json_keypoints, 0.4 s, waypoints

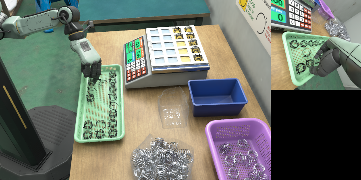R 101 -391 47, -18 7 -98, -38 -92 0, 21, tips 19 28 149, 20 84 150, 8 52 89, -13 48 79. Base. Camera -580 -956 822, 62 33 -71, 43 -90 -4
{"arm": {"points": [122.2, -400.0, 165.2, 108.5, -372.3, 47.5, 93.1, -409.7, 47.4], "thumb": [19.2, 28.3, 149.0], "index": [19.7, 83.6, 150.5], "middle": [8.1, 52.2, 89.0], "ring": [-13.2, 48.5, 79.2]}, "base": [0.0, 0.0, 0.000]}

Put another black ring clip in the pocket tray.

{"arm": {"points": [122.9, -400.5, 144.2, 109.3, -372.8, 26.5, 93.5, -410.2, 26.5], "thumb": [19.2, 29.8, 149.0], "index": [19.6, 81.3, 150.5], "middle": [8.1, 52.3, 89.3], "ring": [-13.3, 48.8, 78.4]}, "base": [0.1, 0.0, 0.000]}
